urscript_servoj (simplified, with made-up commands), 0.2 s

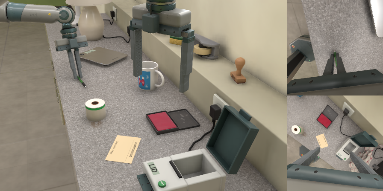R joints -11 118 6 106 115 -77 18, 471 -545 260, 0 0 -100, 0 -100 0, 128. L joints 77 22 -86 70 -85 77 -67, 694 72 16, -11 -29 -95, 93 -38 0, 11. Torso joints 783. Camera -78 -963 575, 67 58 -46, 64 -76 -1
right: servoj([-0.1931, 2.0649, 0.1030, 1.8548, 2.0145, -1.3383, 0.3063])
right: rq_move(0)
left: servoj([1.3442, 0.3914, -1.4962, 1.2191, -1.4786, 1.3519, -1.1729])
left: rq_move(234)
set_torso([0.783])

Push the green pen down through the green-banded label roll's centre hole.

left: servoj([1.3485, 0.3920, -1.4947, 1.2225, -1.4790, 1.3528, -1.1747])
left: rq_move(241)
